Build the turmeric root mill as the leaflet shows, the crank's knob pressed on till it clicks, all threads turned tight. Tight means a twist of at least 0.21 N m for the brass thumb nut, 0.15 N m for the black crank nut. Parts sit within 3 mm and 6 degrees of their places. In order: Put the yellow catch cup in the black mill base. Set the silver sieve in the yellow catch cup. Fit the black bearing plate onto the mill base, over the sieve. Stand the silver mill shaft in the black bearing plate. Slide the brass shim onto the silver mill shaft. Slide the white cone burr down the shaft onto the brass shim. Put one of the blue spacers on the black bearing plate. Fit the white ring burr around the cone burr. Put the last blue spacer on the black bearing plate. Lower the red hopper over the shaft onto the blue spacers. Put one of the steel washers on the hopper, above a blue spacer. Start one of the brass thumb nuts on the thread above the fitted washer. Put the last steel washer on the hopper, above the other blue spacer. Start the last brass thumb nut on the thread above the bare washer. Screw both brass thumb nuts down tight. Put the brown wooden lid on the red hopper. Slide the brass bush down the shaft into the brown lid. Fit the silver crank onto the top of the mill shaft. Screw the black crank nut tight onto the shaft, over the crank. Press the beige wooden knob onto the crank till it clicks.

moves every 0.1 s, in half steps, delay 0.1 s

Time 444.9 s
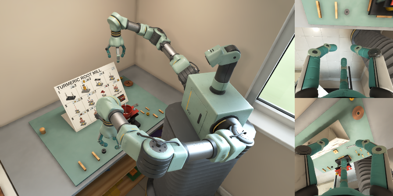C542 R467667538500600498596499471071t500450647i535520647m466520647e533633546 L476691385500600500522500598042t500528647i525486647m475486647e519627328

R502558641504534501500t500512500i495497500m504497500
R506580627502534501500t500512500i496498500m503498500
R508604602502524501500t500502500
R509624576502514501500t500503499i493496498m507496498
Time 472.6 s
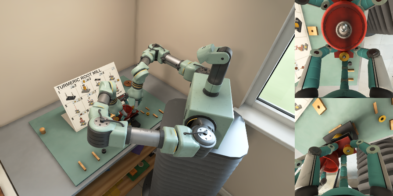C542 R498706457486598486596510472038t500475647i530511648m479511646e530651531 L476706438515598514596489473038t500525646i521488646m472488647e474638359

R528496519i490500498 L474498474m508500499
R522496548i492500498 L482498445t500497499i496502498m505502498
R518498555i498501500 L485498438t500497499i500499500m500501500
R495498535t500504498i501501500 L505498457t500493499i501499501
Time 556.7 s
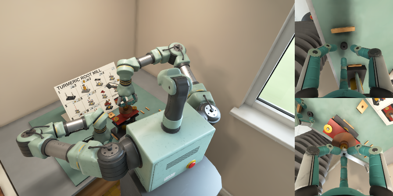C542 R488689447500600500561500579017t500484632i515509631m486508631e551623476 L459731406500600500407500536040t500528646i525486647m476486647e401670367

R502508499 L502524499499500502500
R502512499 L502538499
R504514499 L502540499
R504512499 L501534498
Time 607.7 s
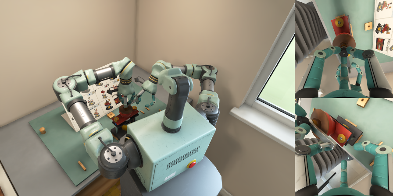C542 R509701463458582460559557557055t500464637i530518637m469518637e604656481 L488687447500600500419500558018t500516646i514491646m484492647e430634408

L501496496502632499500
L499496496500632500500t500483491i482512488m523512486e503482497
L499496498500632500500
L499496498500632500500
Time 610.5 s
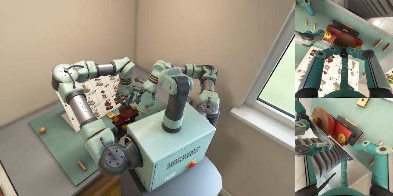C542 R509701463458582460558557557055t500464637i530518637m469518637e604656481 L488687448500600500519500402017t500515646i512491645m482492646e433617404

Lt498480488
L499496496500504500500t498480488
L499496496500512500500t498480488i481517485
L499496496500524500500t498480489
L501496496500534500500t498480489
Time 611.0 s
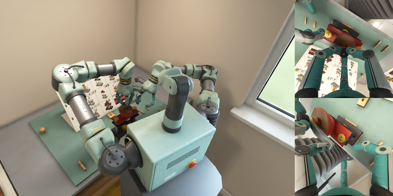C542 R509701463458582460558557557055t500464637i530518637m469518637e604656481 L488687448500600500519500402017t500515646i513492645m483492646e433617404

L501496496500542500500t498480489
L499496496500546500500t498480489
L499496496500546500500t498480489i482518486
L499496496500546500500t498480489m533510479
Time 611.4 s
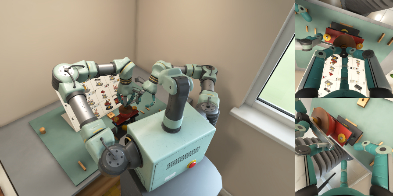C542 R509701463458582460558557557055t500464637i530518637m469518637e604656481 L488687447500600500497500400017t500515646i512492645m482493646e433616404

L499498496499538498500t498480489
L499498498499524498500t497480489i483519486m534509479
R499498498500500500500 L499498498500488500500t497480489i484520486m535508479
Rt500501499 Lt497480489m536507479
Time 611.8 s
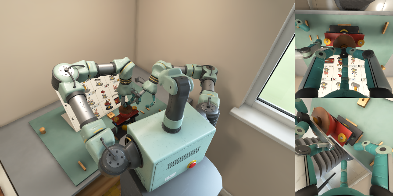C542 R509701462458582460558557557055t500464637i530518637m469518637e604656481 L488687447500600500475500403017t500515646i511491645m481494646e433616404

Lt497480488i485520486
Lt497480488
Lt497480488
L499498496500480500500t497480489m535508478
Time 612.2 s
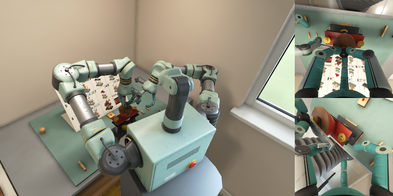C542 R509701462458582460558558558055t500464637i530518637m469518637e604656481 L488687448500600500484500401017t500515646i512492645m482493646e433616404

L499498496500444500500t497481489
L499498496500430500500t497481489m535508478
L499496496500450500500t497481489i482517486
Lt497481489i480515486m533513477
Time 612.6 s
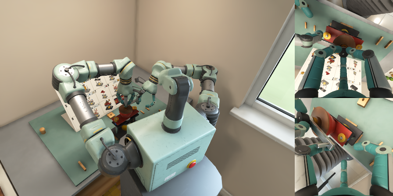C542 R509701463458582460558557558055t500465637i530518637m469518637e604656481 L487687448500600500514500401017t500514645i516495645m486489646e433616404

Lt497481489i478512486
Rt500499500 Lt497481490m530515478
Lt497481490i478511487m529515479
Lt499490495i488506494m516508491
Lt500501500i500501500m501500500
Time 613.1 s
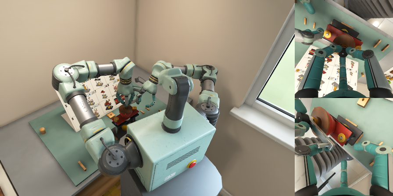C542 R509701463458582460558558558055t500465636i530518637m469518637e604656481 L487687447500600500518500402017t500514645i516496646m487488646e433616404

Lt500502500i501500500m499499500
Lt500502500i502500500m499498500
Lt500503499i503499499m498498499
Lt500509500i506495500m493497500
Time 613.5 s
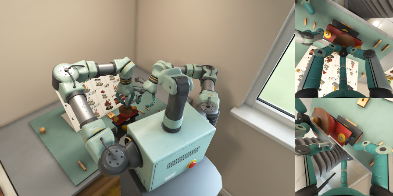C542 R509701463458582460558558557055t500464636i530518637m469518637e604656481 L488687447500600500518500402023t500517646i519495646m484487646e433616404

Lt500510500i506493500m492498500
Lt500507501i504494501m494500501
Li502496501
hold
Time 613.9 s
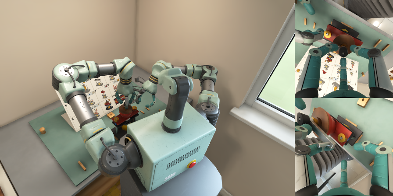C542 R509701463458582460558558557055t500464636i530518637m469518637e604656481 L487687447500600500517500402039t500527646i524488646m476486647e433616404

R501490498 L499490496t500501500i500498500
R503476497 L497476497
R520464505505500496500 L478466496502496499500
R550462515511500489500 L448466492502490499500
R583468531517500481500 L409480488500478500500
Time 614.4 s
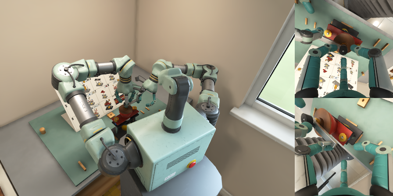C542 R510698463459582461558557558055t500464636i530518637m469518637e605654481 L487684448500600500518500402040t500528646i524486646m476486647e433615403

R608472545524500475500 L378500486500460500500
R617468561527500470500 L359520486500448500500
R614456574530500467500 L351528486500446500500
R605444585530500465500 L346532485500450500500
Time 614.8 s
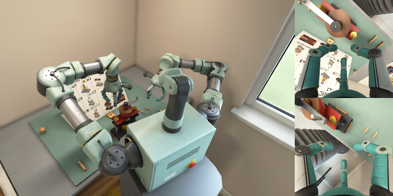C542 R527694471470591472565541564055t500464636i530518637m469518637e614646478 L468683446500600500537500407040t500528646i524486646m476486647e422615393

R593434588532500466500 L347530487500452500500
R582432585528500467500 L346530485500452500500
R567436575525500472500 L349530486500452500500
R552448560521500478500 L346530485500452500500
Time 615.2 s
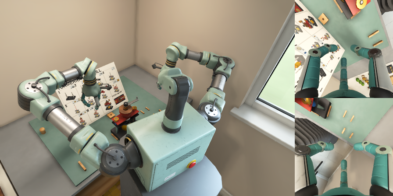C542 R545684487488599489571516569055t500464636i530518637m469518637e619636474 L441689443500600500563500423040t500528646i524486646m476486647e410621380

R535462542514500484500 L346532485501450502500
R522476525509500489500 L346530485501450502500
L349530486501452502500
R503494503 L349530486500452500500
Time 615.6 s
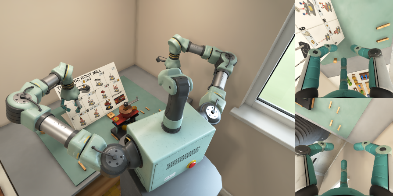C542 R553677496499600499572502570055t500464636i530518637m469518637e619629473 L414695441500600500584500445040t500528646i524486646m476486647e404626371

L349530486500452500500
L351534486500448500500
L355536487501440502500
L372554488501448502500
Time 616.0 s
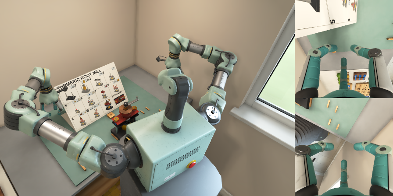C542 R553676497500600500572500570055t500464636i530518637m469518637e618629473 L387700439501600500596499472040t500528646i524486646m476486647e402632370

L393582490501466502500
L428604493
L462608496
L489592499
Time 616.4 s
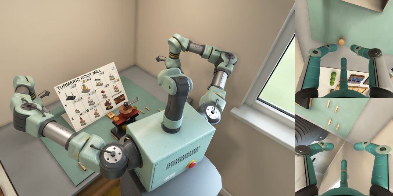C542 R553676497500600500571500570055t500464636i530518637m469518637e618629473 L367713437501600500600499496040t500528646i524486646m476486647e403644377

L499566498
L504540499
hold
hold
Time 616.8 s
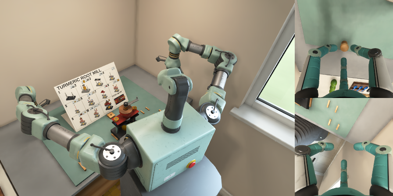C542 R553676497500600500571500570055t500464636i530518637m469518637e618629473 L365727437501600500600499496040t500528646i524486646m476486647e404653379

R501498498
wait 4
L505498496
hold
R504498499
